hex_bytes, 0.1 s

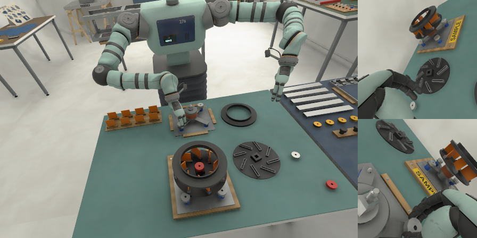R -50 599 625, 0 100 1, 32 1 -95, 20, tips 14 22 104, 20 53 105, 6 57 105. L 342 472 619, 0 100 0, 39 0 92, 48, tips 12 -9 104, 20 -69 105, 5 -69 106. Base. Camera 644, -7 67 74, 99 10 0

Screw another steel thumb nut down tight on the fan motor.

7FD80C7FA8017FDA50EF5800800800800800800800800800800800800800800800681800800800800800800800800800800800800
